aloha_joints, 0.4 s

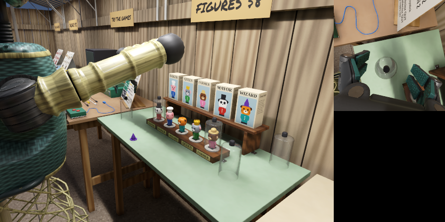R joints 108 4 83 100 98 67 32, 599 314 185, 12 26 -96, 90 -43 0, 100. Torso joints 543. Base. Camera 94 -955 505, 51 80 -32, 85 -53 2
[1.881, 0.074, 1.453, 1.752, 1.709, 1.175, 0.552, 0.90, 0.543, 0.000, 0.000, 0.000]

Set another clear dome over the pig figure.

[1.896, -0.027, 1.427, 1.601, 1.887, 1.400, 0.458, 0.90, 0.543, 0.000, 0.000, 0.000]
